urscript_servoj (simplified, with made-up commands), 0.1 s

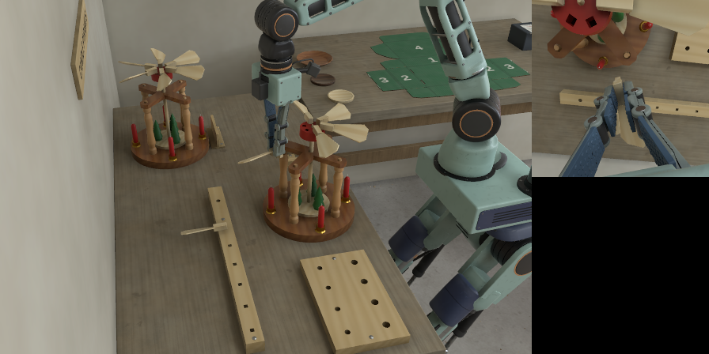R joints 33 22 43 87 -16 77 -7, 519 -9 244, 0 0 -100, -32 95 0, 11. Torso joints 297. Base. Camera 823 1000 900, -22 -79 -58, -96 27 -1
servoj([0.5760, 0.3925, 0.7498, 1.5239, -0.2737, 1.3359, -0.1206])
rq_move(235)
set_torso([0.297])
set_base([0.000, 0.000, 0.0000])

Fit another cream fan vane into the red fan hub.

servoj([0.6982, 0.2597, 0.7855, 1.5674, -0.1770, 1.4000, -0.3152])
rq_move(255)
